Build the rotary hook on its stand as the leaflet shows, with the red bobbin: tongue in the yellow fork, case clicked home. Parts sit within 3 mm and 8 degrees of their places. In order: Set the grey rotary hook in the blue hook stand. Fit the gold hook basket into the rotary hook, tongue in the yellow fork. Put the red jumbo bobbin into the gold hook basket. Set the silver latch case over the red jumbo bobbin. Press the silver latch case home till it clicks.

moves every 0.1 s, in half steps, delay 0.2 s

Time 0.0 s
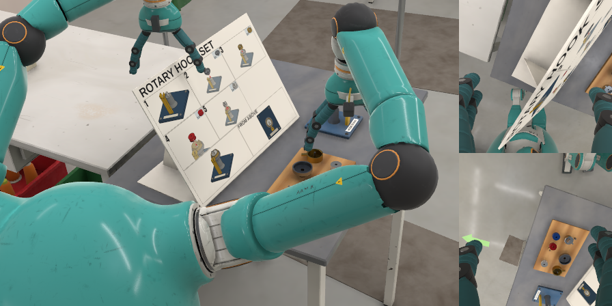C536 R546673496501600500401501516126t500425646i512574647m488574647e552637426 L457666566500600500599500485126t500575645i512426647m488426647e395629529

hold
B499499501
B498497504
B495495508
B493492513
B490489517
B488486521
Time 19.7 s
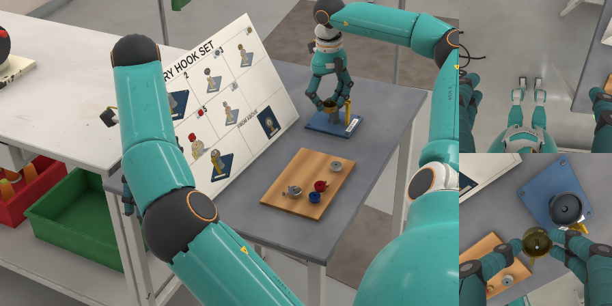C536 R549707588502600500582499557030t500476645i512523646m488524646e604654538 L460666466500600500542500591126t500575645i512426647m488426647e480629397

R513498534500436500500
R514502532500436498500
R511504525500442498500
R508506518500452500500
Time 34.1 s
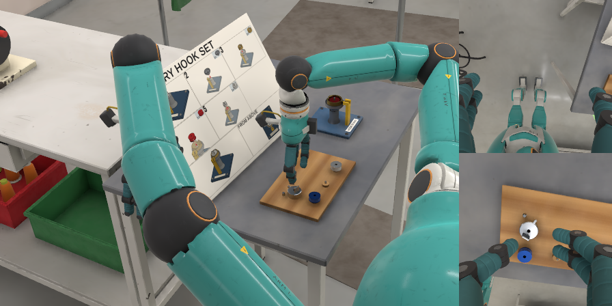C536 R523715530500600500530500595041t500470645i512528646m488528646e596664543 L460666466500600500542500591126t500575645i512426647m488426647e480629397

hold
hold
R500502500
R500510502
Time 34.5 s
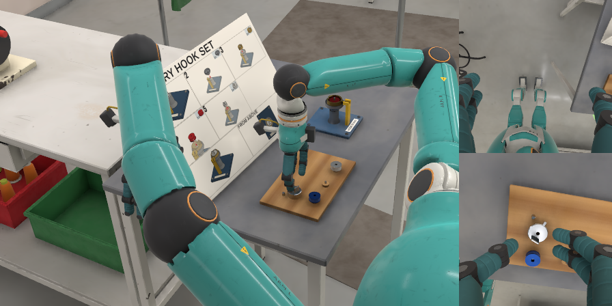C536 R522717528500600500530500595041t500470645i512528646m488528646e595666544 L460666466500600500542500591126t500575645i512426647m488426647e480629397

R500520502
R500528502
R502532502500502500500
R502528502
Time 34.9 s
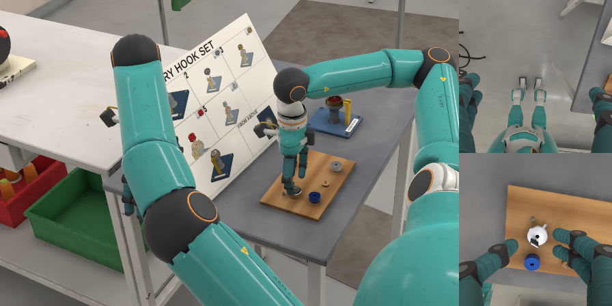C536 R522720528500600500530500595041t500470645i512528646m488528646e595666544 L460666466500600500542500591126t500575645i512426647m488426647e480629397

R500520500t500504500i500497500m500496500
R500514500t500511500i500489500m500488500
R500508500t500511500
R500504500t500502500i500499500m500499500
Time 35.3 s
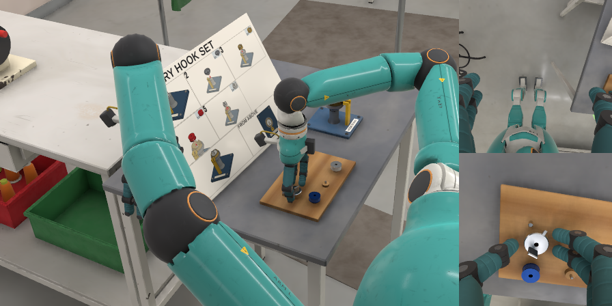C536 R522725528500600500531500595034t500474645i512526646m488525646e595667544 L460666466500600500542500591126t500575645i512426647m488426647e480629397

Rt500503499i500499499m500498499
Rt500506498i500497499m500496498
Rt500507498i500495499
Rt500507498i500495499m500494499
Ri500495499m500494499
